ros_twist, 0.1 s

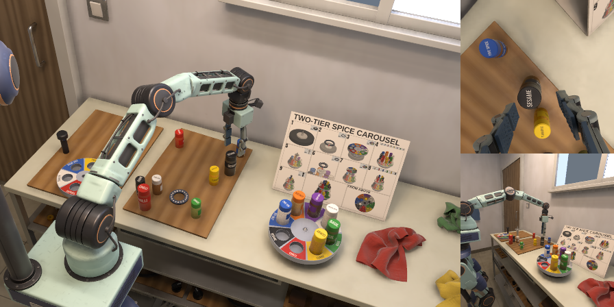R 666 -182 162, -1 0 -100, -49 -87 0, 60. Base. Camera -556 -506 1302, 70 19 -68, 32 -94 6

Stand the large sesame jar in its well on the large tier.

twist: {linear: {x: 0.013, y: 0.024, z: -0.041}, angular: {x: 0.00, y: 0.00, z: 0.00}}
gripper: {position: 0.060}
cmd_vel: {linear: {x: 0.000, y: 0.000}, angular: {z: 0.00}}
